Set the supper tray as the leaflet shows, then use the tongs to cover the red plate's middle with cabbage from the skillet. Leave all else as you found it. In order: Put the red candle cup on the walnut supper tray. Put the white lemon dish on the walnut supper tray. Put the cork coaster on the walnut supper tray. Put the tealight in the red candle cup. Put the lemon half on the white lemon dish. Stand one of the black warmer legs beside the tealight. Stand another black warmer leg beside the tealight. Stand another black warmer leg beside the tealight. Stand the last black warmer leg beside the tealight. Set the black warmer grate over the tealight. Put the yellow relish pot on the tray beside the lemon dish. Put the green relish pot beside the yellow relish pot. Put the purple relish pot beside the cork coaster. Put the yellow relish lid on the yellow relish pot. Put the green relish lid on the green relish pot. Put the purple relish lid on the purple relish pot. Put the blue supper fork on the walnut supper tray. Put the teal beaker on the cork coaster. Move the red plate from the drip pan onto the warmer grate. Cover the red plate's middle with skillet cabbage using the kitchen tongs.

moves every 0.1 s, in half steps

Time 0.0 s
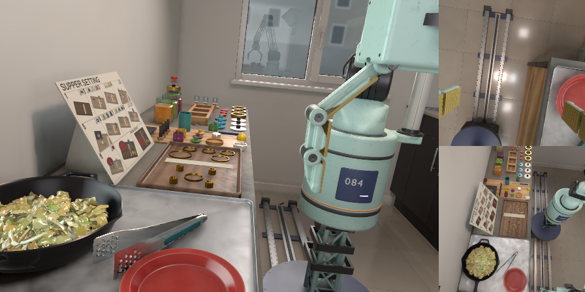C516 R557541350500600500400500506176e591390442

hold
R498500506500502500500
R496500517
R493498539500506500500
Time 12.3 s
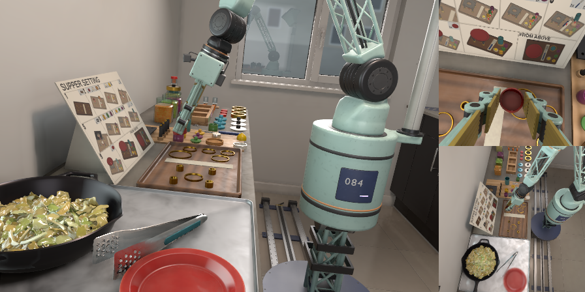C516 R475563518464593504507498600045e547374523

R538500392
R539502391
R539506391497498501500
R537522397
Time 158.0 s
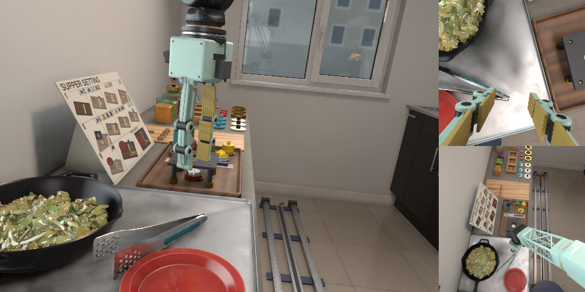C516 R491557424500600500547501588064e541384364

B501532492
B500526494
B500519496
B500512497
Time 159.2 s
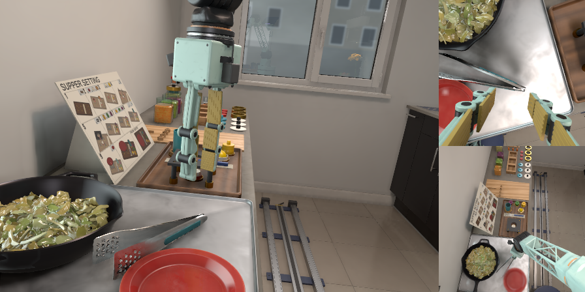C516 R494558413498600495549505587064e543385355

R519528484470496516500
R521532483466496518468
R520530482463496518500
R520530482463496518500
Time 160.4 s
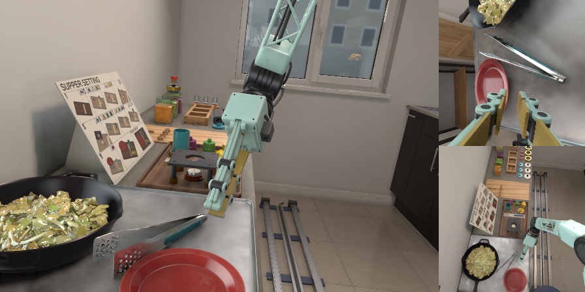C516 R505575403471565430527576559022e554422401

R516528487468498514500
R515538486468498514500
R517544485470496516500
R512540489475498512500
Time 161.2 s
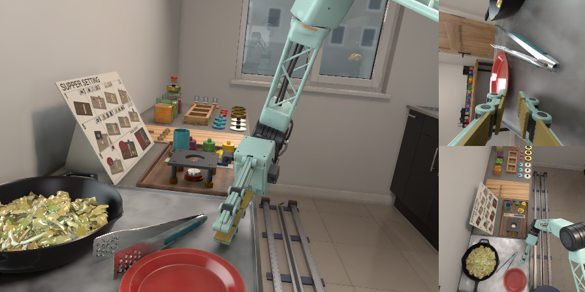C516 R510586400466537413513593534022e556451419

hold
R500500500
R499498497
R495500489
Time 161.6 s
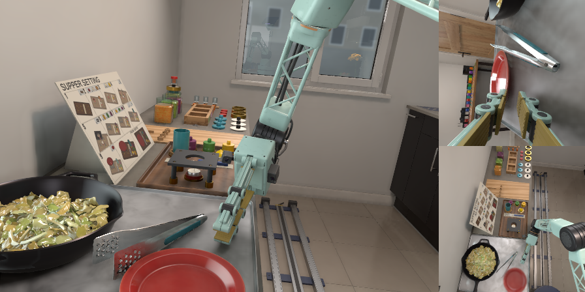C516 R510585400466537413513593534022e556451419

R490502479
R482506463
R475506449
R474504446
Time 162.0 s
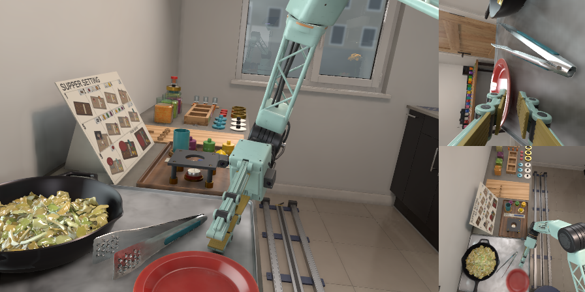C516 R506586392466537413513593534022e552449417

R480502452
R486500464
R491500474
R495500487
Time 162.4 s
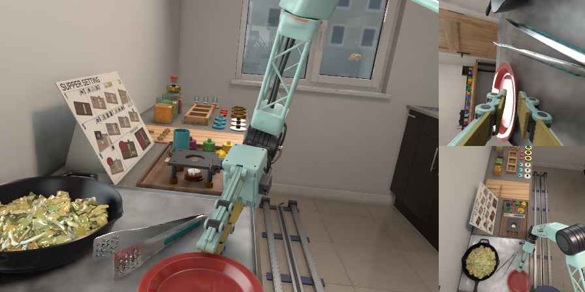C516 R503587384466537414514593535022e548447414

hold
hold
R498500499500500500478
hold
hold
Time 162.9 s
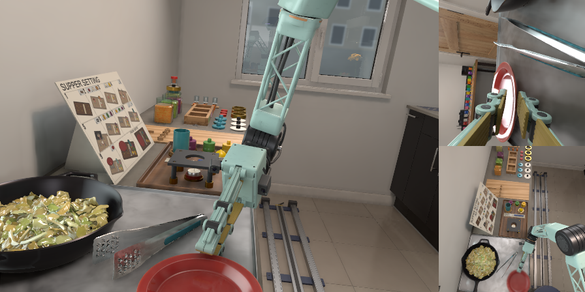C516 R502587384466537414514593535017e548446414

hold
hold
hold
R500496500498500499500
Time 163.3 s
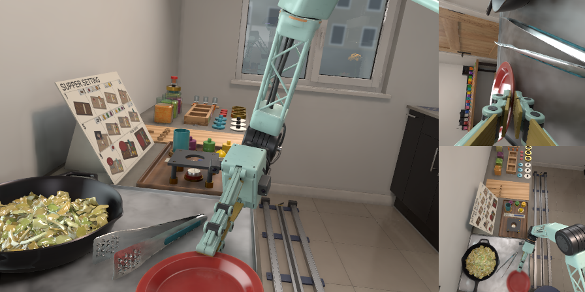C516 R502586384466537413513593534006e548447414

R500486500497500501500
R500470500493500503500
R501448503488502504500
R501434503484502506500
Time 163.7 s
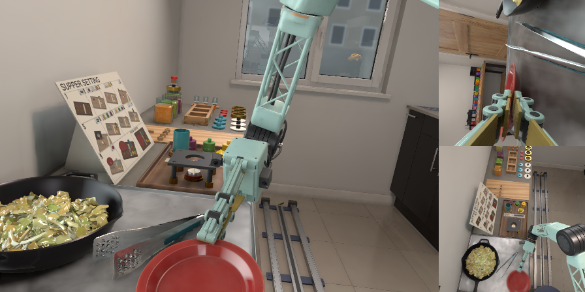C516 R502579384465531412511595529005e549445413

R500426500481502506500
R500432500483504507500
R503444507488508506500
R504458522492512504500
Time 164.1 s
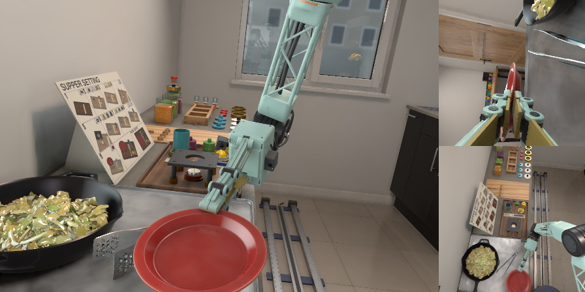C516 R502565385460523411509597521005e552440412

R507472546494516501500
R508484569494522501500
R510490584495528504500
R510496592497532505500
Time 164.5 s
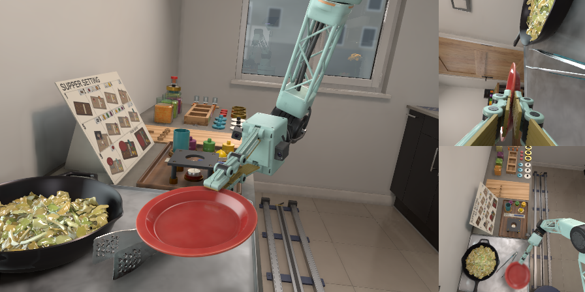C516 R504562400445521419511598518005e563439415

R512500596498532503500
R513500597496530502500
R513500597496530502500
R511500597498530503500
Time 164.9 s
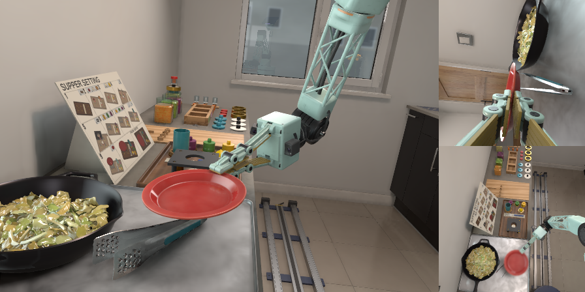C516 R507562420429519432513598514005e575443419

R512500596498530503500
R513502597498528503500
R512502598498528503500
R511502597498530503500
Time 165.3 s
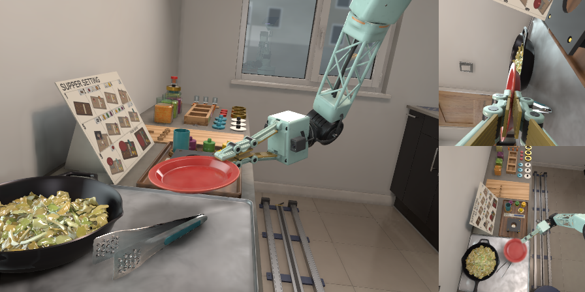C516 R509562441417517447514598510005e585447423

R512500596498530503500
R512500598498530503500
R512502598498530503500
R511502597498532503500
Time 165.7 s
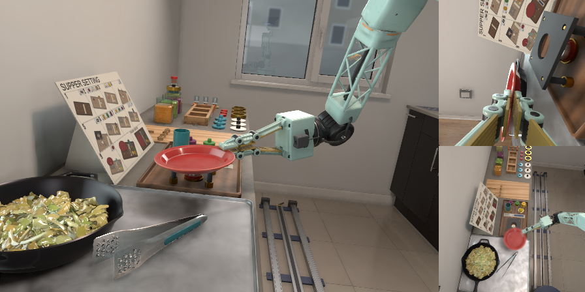C516 R511562462408516464514599506005e592451425

R512504596498536503500
R512506588498534503500
R510510577499528502500
R508514559499520502500
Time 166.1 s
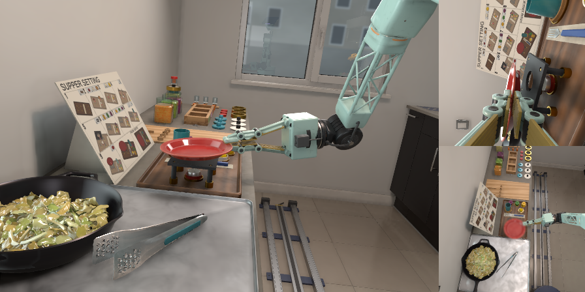C516 R514564479402514484514599502005e598453427

R502518536499512502500
R500514517499508502500
hold
hold
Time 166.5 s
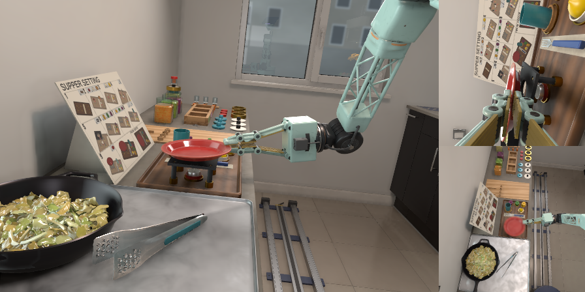C516 R514566483402514489514599501005e598455427

hold
hold
R500500507499498504500
R499502516498500506500
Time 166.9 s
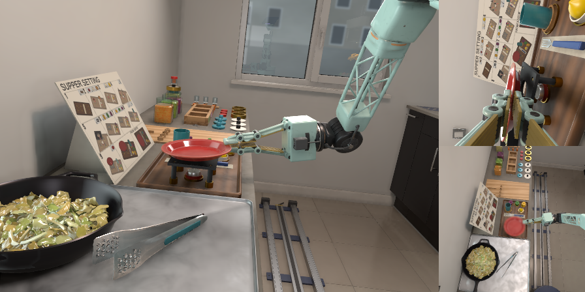C516 R514566484402514488514599502005e598455428

R495506528498500506500
R494506533500502507500
R496514527498502506500
R498518513
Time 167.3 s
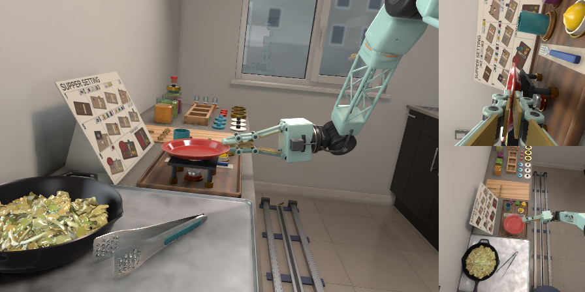C516 R513568490401511487512599501005e598463430

R499520504
R501516498
R501508498
R500504500500500500518
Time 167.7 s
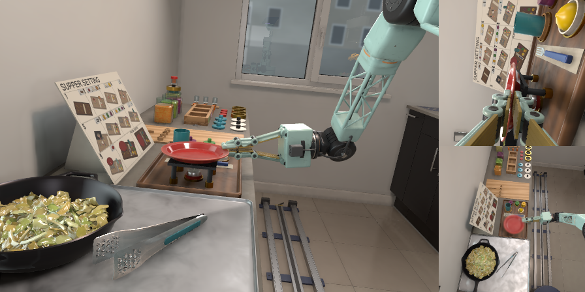C516 R513571490401510489510599501005e598466431

hold
R500500500
hold
hold
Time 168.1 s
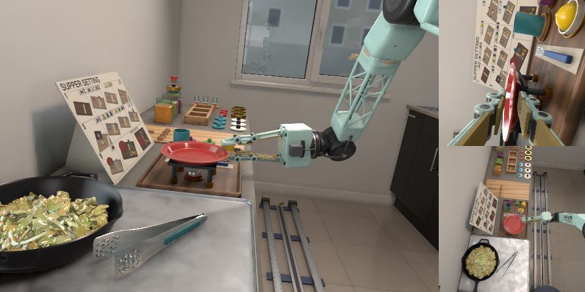C516 R513571490401511489511599501024e598466431

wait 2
R509500501
R522500503
R538498505
R544492504498500499500
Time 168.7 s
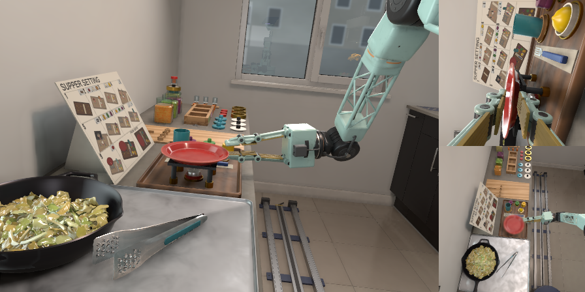C516 R517571490401511489511599501024e601466431

R532472503493498493500
R512452501488498489500
R497436491484496484500
R491434482481496482523
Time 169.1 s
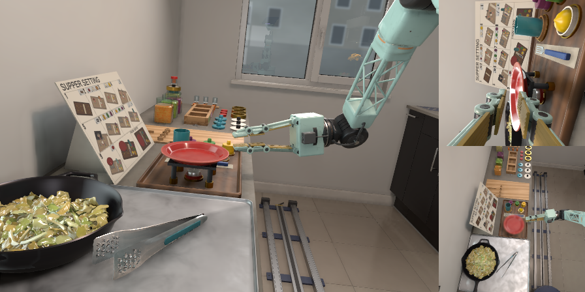C516 R521563490402516487517598493024e603456428

R485444463478496480500
R479464446476494479500
R472478432473494479500
R469488422472494478500
